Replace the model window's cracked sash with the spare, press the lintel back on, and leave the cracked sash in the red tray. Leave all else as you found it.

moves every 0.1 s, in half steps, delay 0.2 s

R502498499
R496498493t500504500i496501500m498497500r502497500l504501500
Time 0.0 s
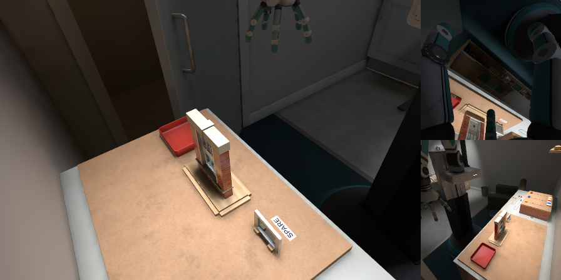C542 R544579449500600500531500405158t500410647i585472647m553573647r447573647l415472647e600440411

R488496482501498502500t500507500i493502500m496494500r504494500l507502500
R475492463503496501500t500510500i491503500m494492500r506492500l509503500
R465488444503494501500t500510500i491503500m494492500r506492500l509503500
R454486432504492503500t500508500i491503500m494492500r506492500l509503500
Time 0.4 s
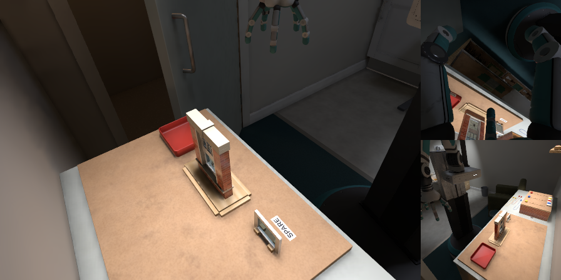C542 R541578447500600501532501405152t500416647i580474647m549568647r451568647l420474647e599440410

R446484422504492503500t500506500i490503500m494492500r506492500l510503500
R444484419504492503500t500505500i490504500m494491500r506491500l510504500
R444484419504492503500t500506500i490504500m494491500r506491500l510504500
R444484419504492503500t500507500i490503500m494491500r506491500l510503500
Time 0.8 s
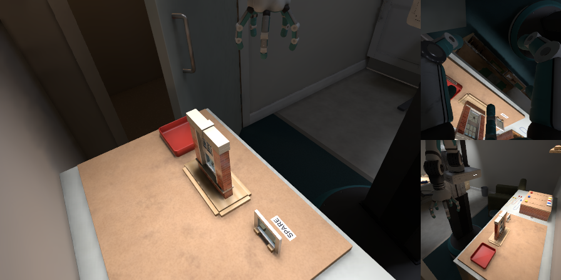C542 R530575431499600504537504407128t500427647i568478647m542558647r458558647l432478647e597439404

R443484417504490503500t500507500i490503500m494492500r506492500l510503500
R446484418504490503500t500508500i496501500m497497500r503497500l504501500
R444484419502492504500t500508500i496501500m498497500r502497500l504501500
R445486421502492504500t500498500
